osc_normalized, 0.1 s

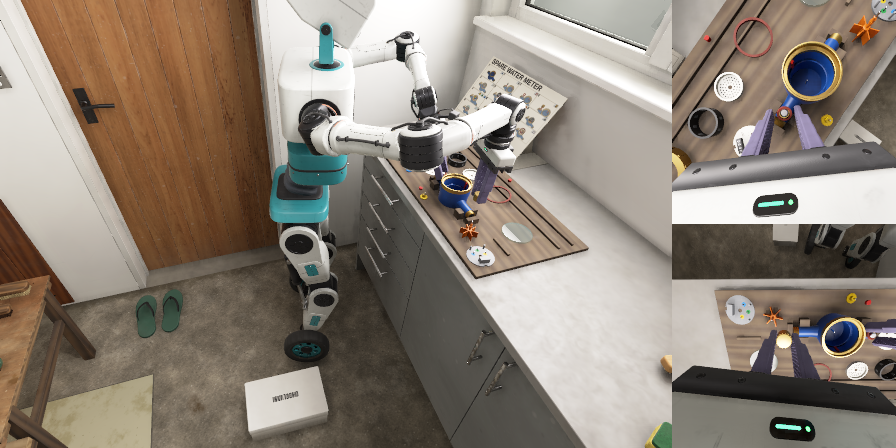R 500 -281 1048, 0 0 -100, -12 99 0, 26. L 457 -67 978, 34 -21 -92, -53 -85 0, 38. Base. Camera 58 -1134 1719, 3 74 -67, 100 -3 2

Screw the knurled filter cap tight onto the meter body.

[0.000, 0.000, 0.000, 0.000, 0.000, 0.000, 0.69, 0.003, -0.001, -0.001, 0.001, 0.001, 0.004, 0.62, 0.000, 0.000, 0.000]
